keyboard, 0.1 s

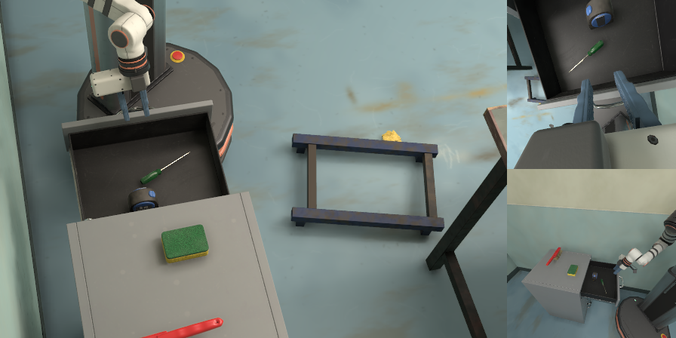R -100 1663 1050, 18 90 -40, -96 8 -27, 36. Camera 1834, 8 87 48, 100 -10 0

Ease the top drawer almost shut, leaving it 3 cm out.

> a7 f11 w17 i2 x21
